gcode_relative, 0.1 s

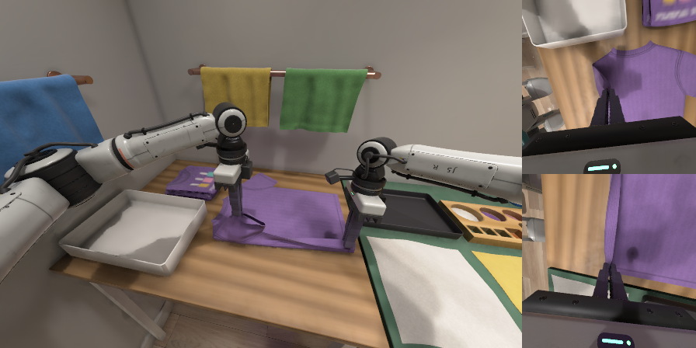R 488 -172 824, -18 0 -98, 98 -1 -18, 5. L 495 145 883, -4 0 -100, 100 -2 -4, 5. Base. Head 10 35. Camera 157 15 1259, 81 14 -57, 18 -98 0

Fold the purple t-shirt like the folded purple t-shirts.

T1 G91 G1 X3.9 Y0.3 Z0.3 A0.2 B0.7 C0.0 S6.5
T2 G91 G1 X12.5 Y-0.9 Z-2.5 A0.0 B0.0 C0.0 S6.2
